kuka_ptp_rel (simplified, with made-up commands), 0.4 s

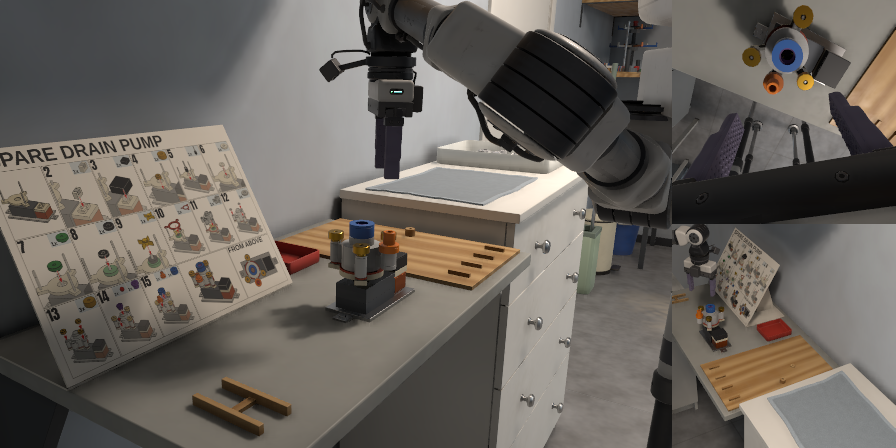R joints -69 108 59 122 59 104 98, 580 17 226, 1 0 -100, 34 -94 0, 80. Torso joints 614. Base. Camera 419 858 363, 26 -93 -26, -96 -27 1

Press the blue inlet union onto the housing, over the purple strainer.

PTP_REL {A1 -0.68, A2 0.13, A3 -1.29, A4 0.70, A5 -1.09, A6 0.44, A7 -0.56}
